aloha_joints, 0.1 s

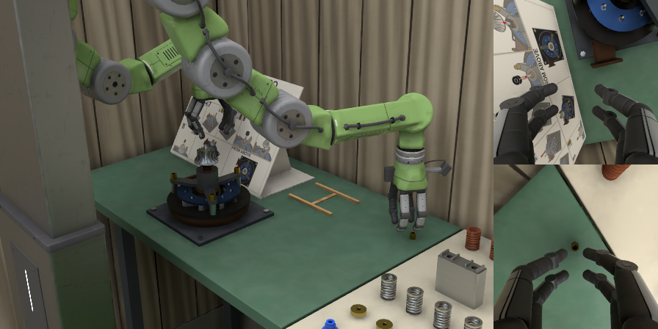R joints 15 24 10 55 146 107 -106, 563 -327 45, 0 0 -100, -55 -83 0, 21, tips 18 -19 146, 18 18 147, -18 18 146, -18 -19 146. L joints 4 -26 62 71 130 135 111, 436 222 145, 0 0 -100, -97 25 0, 53, tips 18 34 147, 18 -34 147, -18 -34 146, -18 34 147. Torso joints 848. Base. Camera -534 -1170 773, 56 72 -40, 78 -62 -3
[0.069, -0.462, 1.079, 1.237, 2.264, 2.355, 1.943, 0.42, 0.018, 0.034, 0.147, 0.018, -0.034, 0.147, -0.018, -0.034, 0.146, -0.018, 0.034, 0.147, 0.261, 0.416, 0.178, 0.953, 2.545, 1.867, -1.842, 0.17, 0.018, -0.019, 0.146, 0.018, 0.018, 0.147, -0.018, 0.018, 0.146, -0.018, -0.019, 0.146, 0.848, 0.000, 0.000, 0.000]

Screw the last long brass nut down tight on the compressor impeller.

[0.069, -0.460, 1.078, 1.235, 2.264, 2.355, 1.943, 0.42, 0.018, 0.034, 0.147, 0.018, -0.034, 0.146, -0.018, -0.034, 0.147, -0.018, 0.034, 0.147, 0.263, 0.455, 0.129, 0.899, 2.594, 1.776, -1.810, 0.17, 0.018, -0.019, 0.146, 0.018, 0.018, 0.147, -0.018, 0.018, 0.146, -0.018, -0.019, 0.146, 0.848, 0.000, 0.000, 0.000]
